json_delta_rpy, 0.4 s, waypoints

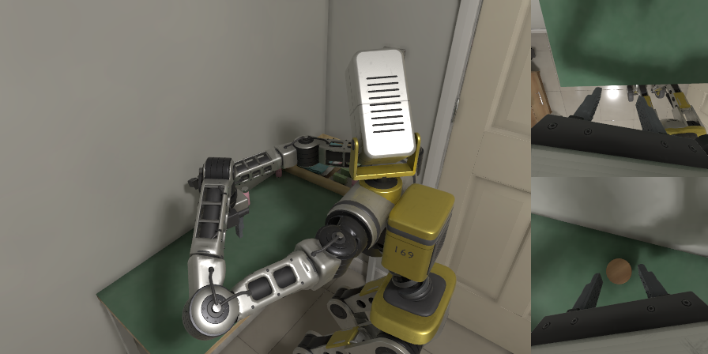R 557 152 70, 38 16 -91, 38 -92 0, 63. L 307 288 243, 8 -3 -100, -33 -94 0, 61. Base. Camera -216 758 886, 52 -64 -56, -80 -60 -6

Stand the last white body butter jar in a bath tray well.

{"right": {"position": {"x": 5.7, "y": 3.7, "z": -33.1}, "rotation": {"roll": 0.0, "pitch": 0.0, "yaw": 0.2}}, "left": {"position": {"x": 0.2, "y": -0.1, "z": 0.3}}}
